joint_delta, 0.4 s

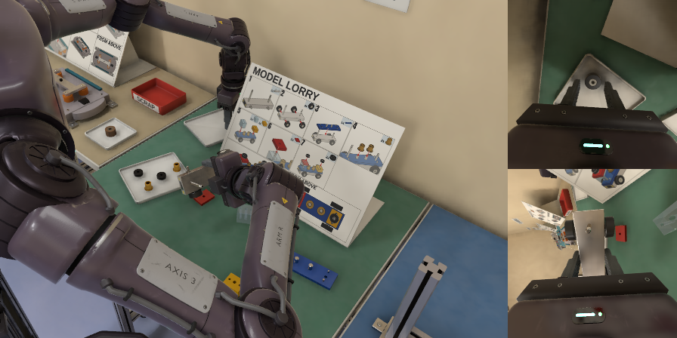R joints 49 39 -71 101 -46 13 130, 409 70 129, -12 86 -50, 7 -50 -87, 44. L joints 82 31 -115 43 -65 16 55, 606 362 27, 0 0 -100, -78 -63 0, 46. Torso joints 826. Base. Camera 125 -615 807, 37 65 -67, 88 -47 4

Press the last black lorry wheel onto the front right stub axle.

R500501501501501501500490 L487496502492512496502460 B500500500
